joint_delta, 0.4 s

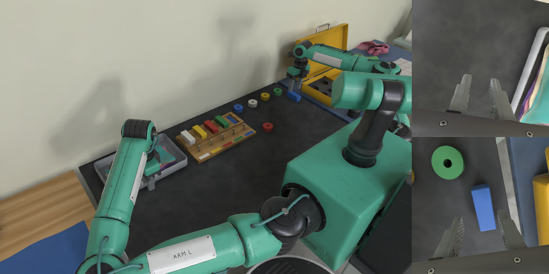R joints 97 61 -99 71 94 -88 15, 655 -544 918, 0 1 -100, -10 -100 -1, 47. L joints 97 76 -80 119 -81 103 -46, 460 399 1016, 1 0 -100, 100 0 1, 26. Torso joints 556. Base. Camera -149 629 1748, 60 -45 -65, -60 -80 0

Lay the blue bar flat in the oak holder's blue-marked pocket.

R505500485493506509496500
